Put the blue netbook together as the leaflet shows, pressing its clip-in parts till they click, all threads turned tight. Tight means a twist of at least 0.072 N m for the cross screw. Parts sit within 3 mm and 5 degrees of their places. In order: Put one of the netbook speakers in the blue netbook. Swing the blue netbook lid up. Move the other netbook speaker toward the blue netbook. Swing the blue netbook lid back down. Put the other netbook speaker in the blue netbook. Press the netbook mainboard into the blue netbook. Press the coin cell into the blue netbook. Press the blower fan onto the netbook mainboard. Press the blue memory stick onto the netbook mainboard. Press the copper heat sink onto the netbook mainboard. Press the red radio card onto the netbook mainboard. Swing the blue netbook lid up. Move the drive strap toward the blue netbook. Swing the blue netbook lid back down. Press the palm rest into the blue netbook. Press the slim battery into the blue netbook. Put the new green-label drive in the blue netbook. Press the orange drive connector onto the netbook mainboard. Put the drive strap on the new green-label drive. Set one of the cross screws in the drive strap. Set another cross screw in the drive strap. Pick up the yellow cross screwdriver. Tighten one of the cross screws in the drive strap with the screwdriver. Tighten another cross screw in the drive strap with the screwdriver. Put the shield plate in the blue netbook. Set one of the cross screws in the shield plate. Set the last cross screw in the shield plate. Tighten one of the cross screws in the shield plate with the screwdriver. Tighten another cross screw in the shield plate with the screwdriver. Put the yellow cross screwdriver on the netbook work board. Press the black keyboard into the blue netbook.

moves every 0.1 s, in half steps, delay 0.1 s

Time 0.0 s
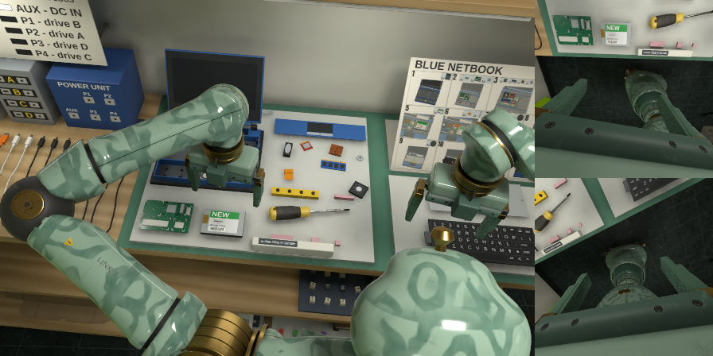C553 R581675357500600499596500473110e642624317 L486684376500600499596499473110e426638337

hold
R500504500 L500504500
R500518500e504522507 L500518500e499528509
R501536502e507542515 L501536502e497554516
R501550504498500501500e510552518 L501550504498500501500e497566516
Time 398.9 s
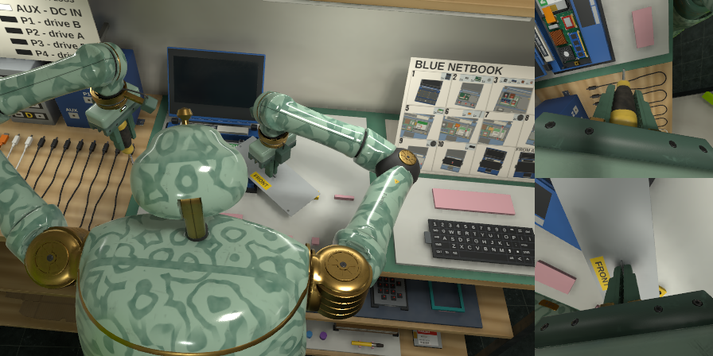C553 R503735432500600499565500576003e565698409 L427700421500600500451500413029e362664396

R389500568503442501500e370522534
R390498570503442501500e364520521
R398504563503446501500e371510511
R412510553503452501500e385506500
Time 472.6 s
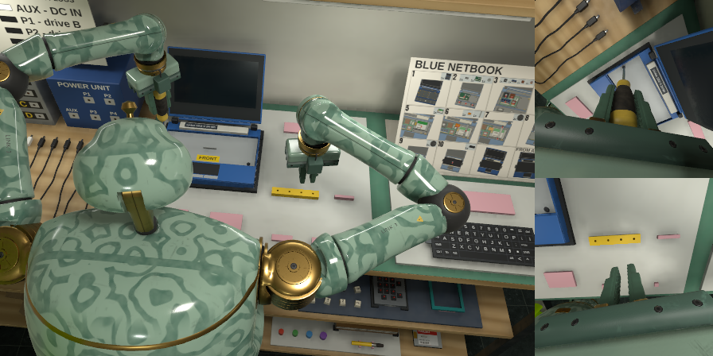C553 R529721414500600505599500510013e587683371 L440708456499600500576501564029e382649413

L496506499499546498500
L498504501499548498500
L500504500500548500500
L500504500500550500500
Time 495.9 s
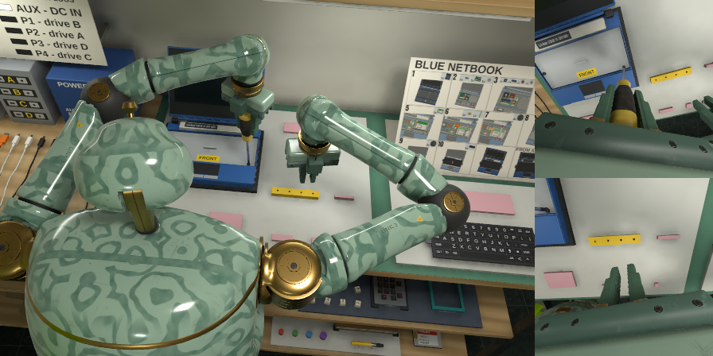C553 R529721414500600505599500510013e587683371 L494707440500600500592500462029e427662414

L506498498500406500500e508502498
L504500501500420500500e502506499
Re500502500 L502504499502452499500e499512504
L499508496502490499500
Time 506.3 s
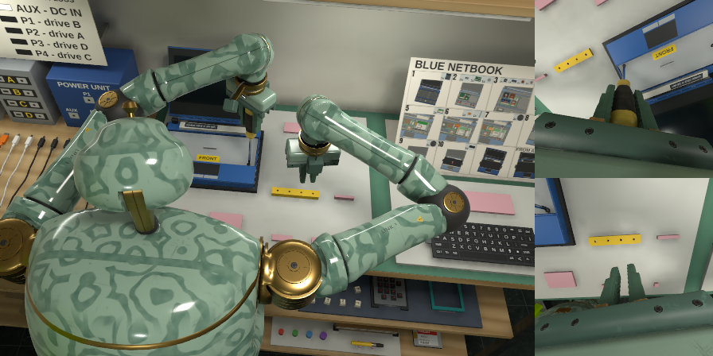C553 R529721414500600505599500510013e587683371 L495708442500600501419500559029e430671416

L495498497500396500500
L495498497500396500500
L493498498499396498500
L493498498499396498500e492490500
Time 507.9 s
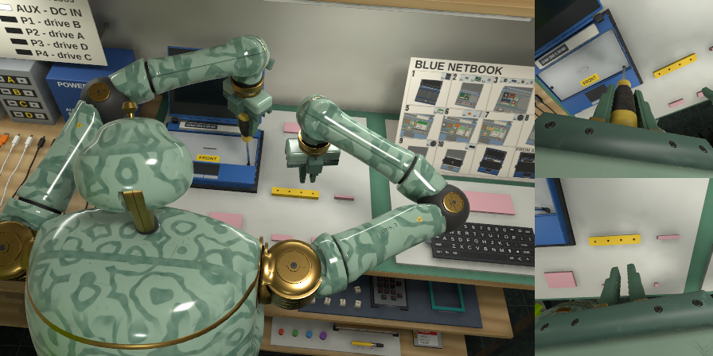C553 R529721414500600505599500510013e587683372 L494708440500600500577500437029e426662414

L506498498500396500500e508502498
L505500496502406499500e504504501
L502500499501420497500
L500504500499452498500
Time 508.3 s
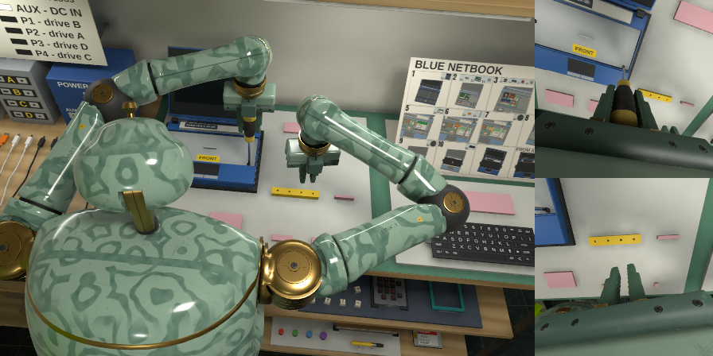C553 R529721414500600505599500510013e587683372 L495708439500600501599500513029e428663414

L502508499500482500500
hold
hold
hold
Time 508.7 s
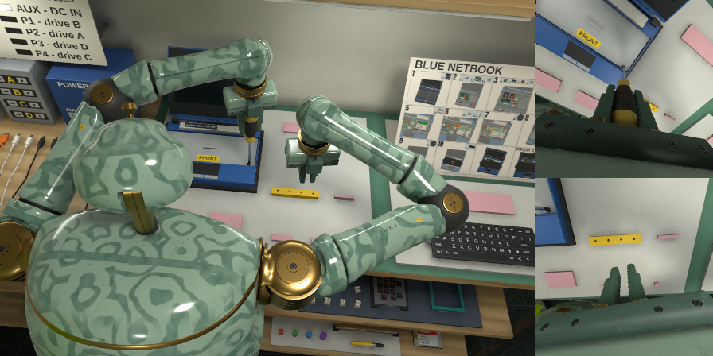C553 R529721414500600505599500510013e587683372 L495708439500600501596500527029e428662413

hold
L500504500499526498500
L498504501499552498500
L497504499499568498500
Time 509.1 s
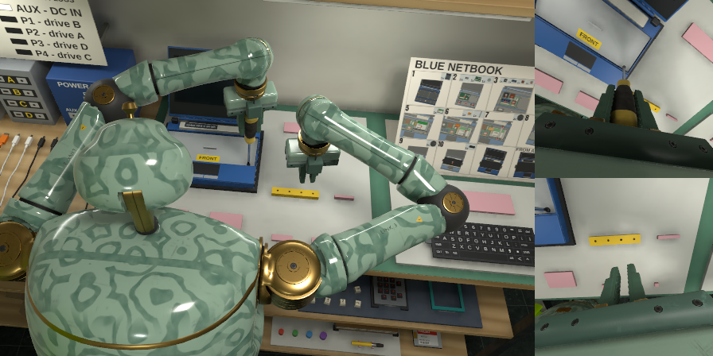C553 R529721414500600505599500510013e587683372 L495709439499600500598501521029e428663414

L496504499499576498500
L496504501499582498500
L497504499500582500500e495532512
L498504501500582500500
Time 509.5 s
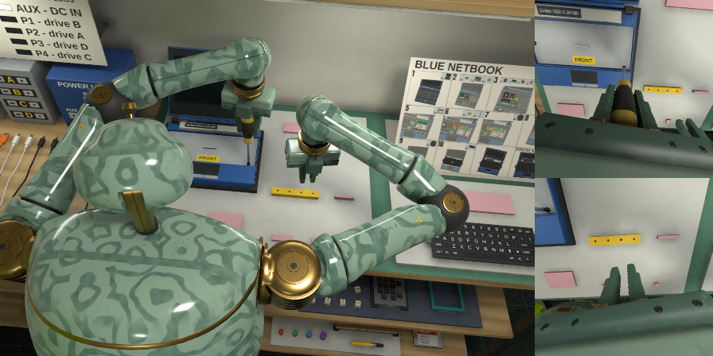C553 R529721414500600505599500510013e587683372 L494709439500600500595500469029e427667416

L496504501500582500500
L496504501500582500500
L496504501500582500500
L497504505498582501500
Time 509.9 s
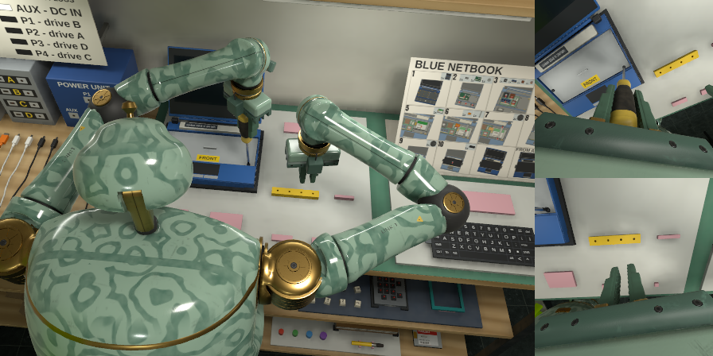C553 R529721414500600505599500510013e587683371 L494709439500600501562501422029e427672418

L497504505498582501500
L497504503500582500500
L499504504500582500500e500512500
L501504504501582502500
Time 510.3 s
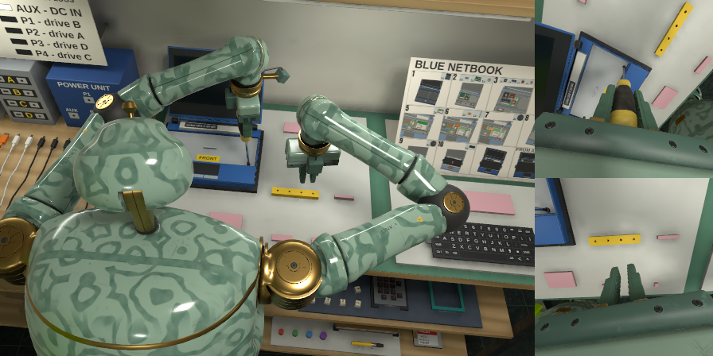C553 R529721414500600505599500510013e587683371 L493709440500600500508500400029e428677418

L501504504501582502500e501504497
L501504504501584502500e499498498
L499504504500582500500
L500504506500582500500e500504500
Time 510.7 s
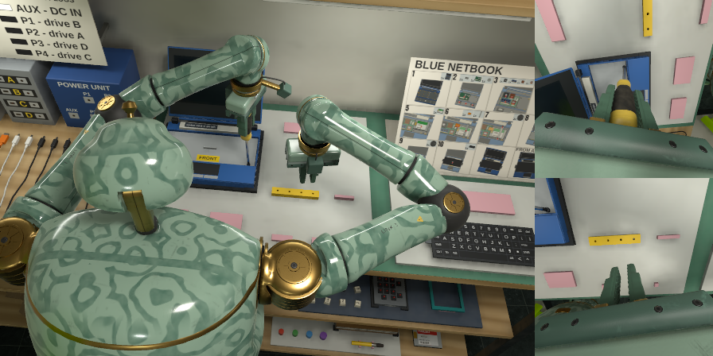C553 R529721414500600505599500510013e587683371 L493709441500600500451500413029e429677418

L503504501503582501500e502500499
L503504501503582501500e499502498
L503504501503582501500e504502499
L501504504500582500500e504504501
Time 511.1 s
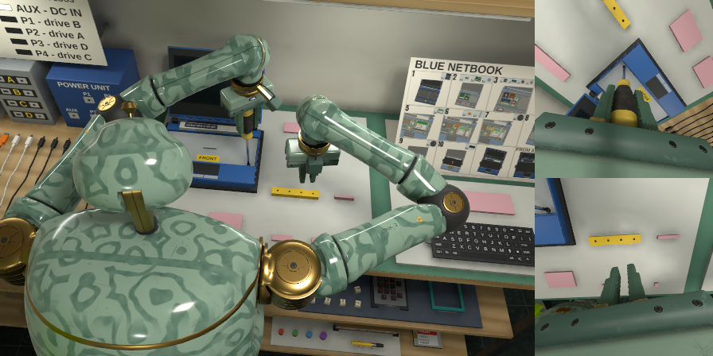C553 R529721414500600505599500510013e587683371 L494709442500600500408500461029e429677417

L501504504500582500500e506504500
L505504503501574502500e507502496
L504504501503566501500
L503504501502556499500e500504500
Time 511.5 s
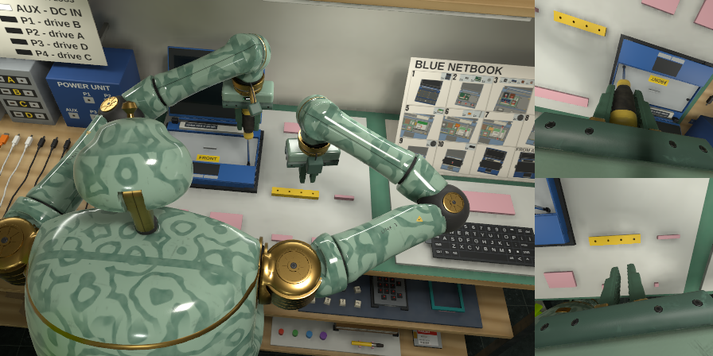C553 R529721414500600505599500510013e587683372 L495709442500600499401500514029e431677417

L503504501502550499500e496498499
L501504502502546499500
L504504499503546501500
L500504500502546499500e499504503
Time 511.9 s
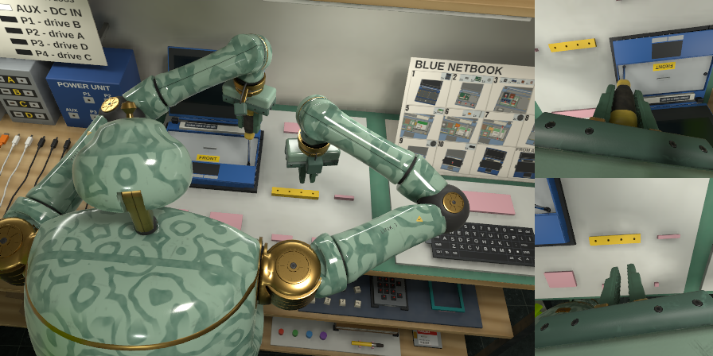C553 R529721414500600505599500510013e587683371 L495709442500600500410500544029e431677416

L502504499502546499500
L502504499502546499500e501504502
L504504499503546501500e500498500
L503504501500546500500
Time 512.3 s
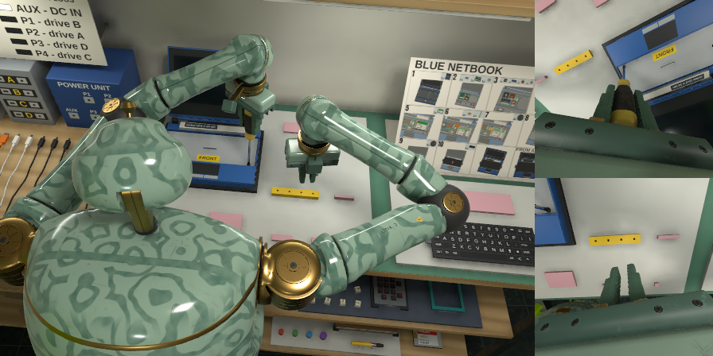C553 R529721414500600505599500510013e587683371 L495709442500600500429500571029e432677416

L503504501500546500500
L502504499502546499500e499504503
L502504499502546499500
L500504500501546497500e495504506
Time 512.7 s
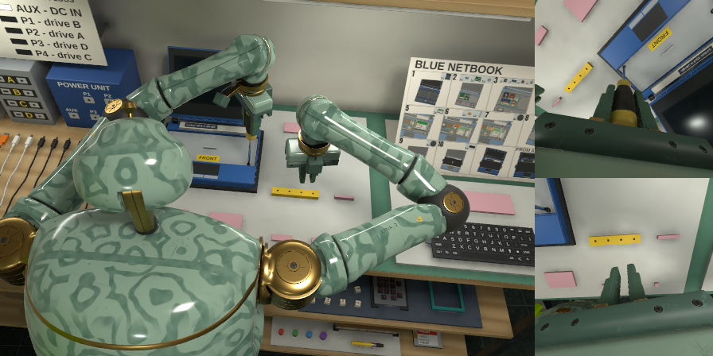C553 R529721414500600505599500510013e587683371 L496709441499600500459500591029e432677416

L500504500501546497500e494500506
L501504497502546499500
L501504497502544499500
L502504499502528499500
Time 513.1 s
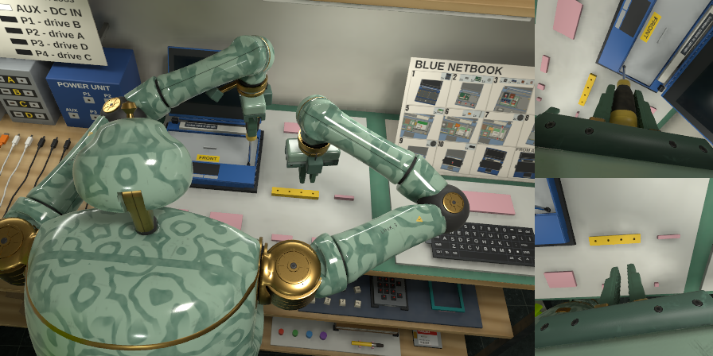C553 R529721414500600505599500510013e587683372 L496709441500600500486500599029e432677416

L500504500
hold
hold
L499498504499486498500
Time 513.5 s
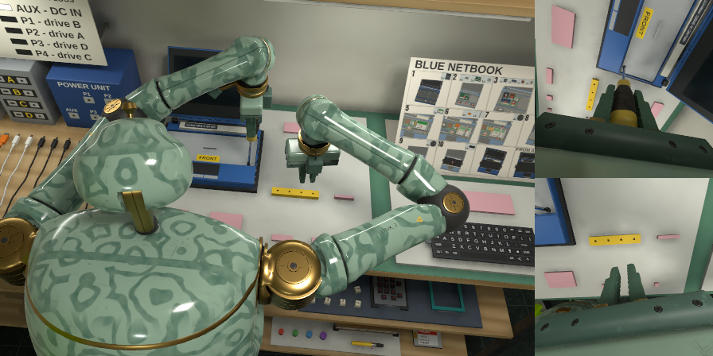C553 R529721414500600505599500510013e587683372 L496709441500600500498500600029e432677416

L500492506499468498500
L501492504502448499500
L498494501504430499500
L496498501502414499500
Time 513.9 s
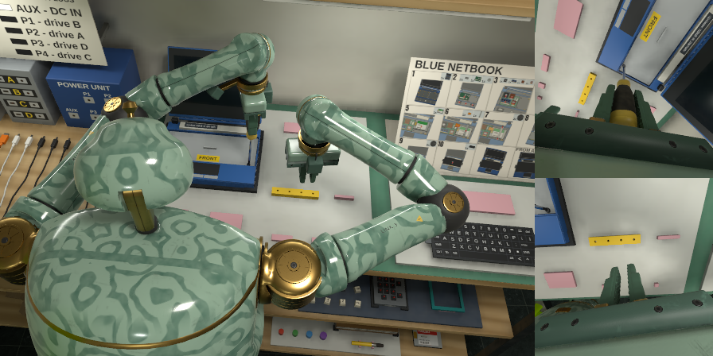C553 R529721414500600505599500510013e587683372 L496708442500600499476500597029e432675416

L493498504499402498500
L497498503500396500500
L496498501500396500500
L495498497502394499500e490466495
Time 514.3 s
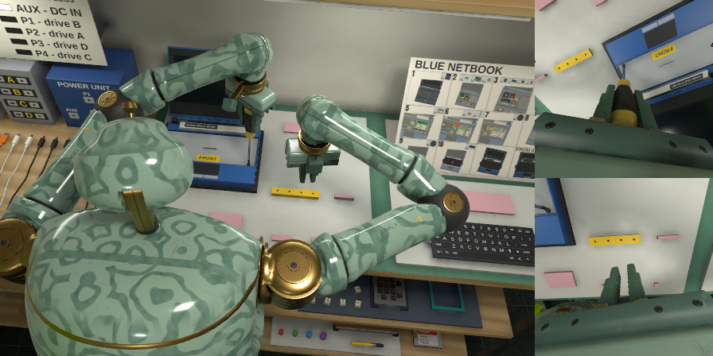C553 R529721414500600505599500510013e587683372 L495708442500600500414500551029e430669415

L491496499501396497500
L491496499499396498500
L492498496499396498500e494486500
L496500495500396500500e494496500
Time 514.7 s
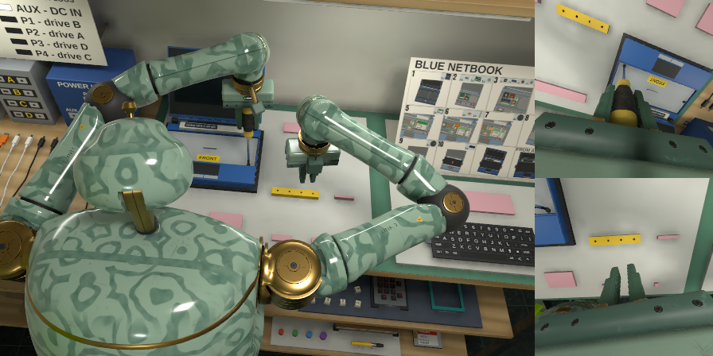C553 R529721414500600505599500510013e587683372 L494708442500600500401501486029e427664415

L498498494500394500500e500500500
L496498495499396498500
L496498495499396498500e494494500
L498498492500396500500e497500499
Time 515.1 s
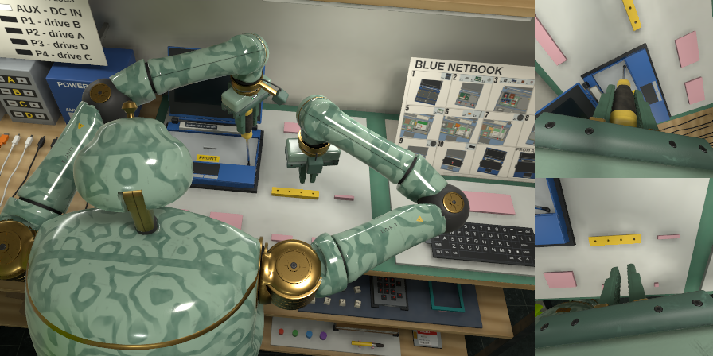C553 R529721414500600505599500510013e587683372 L493708442500600501447501415029e426663415

L500498492500394500500e500502500
L500498494499394498500e498496501
L501500496499394498500e500496500
L501498496499394498500e503498501
